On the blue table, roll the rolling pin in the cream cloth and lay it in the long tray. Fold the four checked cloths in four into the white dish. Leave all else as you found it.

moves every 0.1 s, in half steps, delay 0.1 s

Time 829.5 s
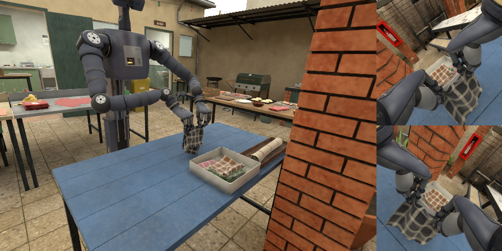C518 R505584492518598505584487448000t516536625i522549625m503552624r487547622l472549609e401550469 L522584509494598482453513587000t516461624i522448626m504449624r487453622l472451609e508532619

Re508526492 Le507522503
Re508528492 Le508522501
Re509528493 Le510522502
Re509530493 Le510524502
Re511530494 Le511526500
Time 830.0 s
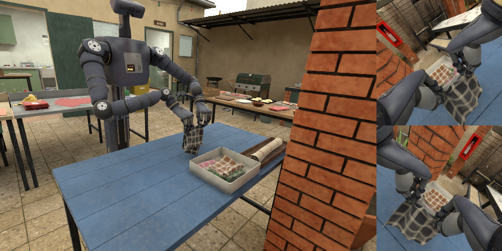C518 R505584492518598505584487448000t516536625i522549625m503552624r487547622l472549609e404557467 L522584509494598482453513587000t516461624i522448626m504449624r487453622l472451609e511538619

Re512530492 Le511526500
Re514530493 Le509526499
Re513530495 Le509526499
Re513528495 Le509524499
Re514526493 Le510524498
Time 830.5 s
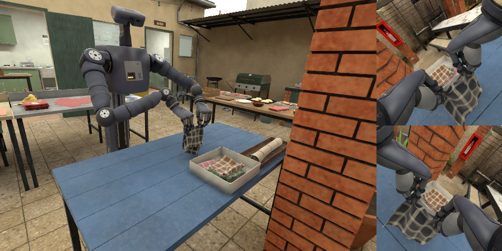C518 R505584492518598505584487448000t516536625i522549625m503552624r487547622l472549609e407566466 L522584509494598482453513587000t516461624i522448626m504449624r487453622l472451609e513545619

Re515528495 Le510524498
Re515528495 Le510526498
Re515526495 Le508526497
Re515524495 Le508524497
Re515524495 Le509522495
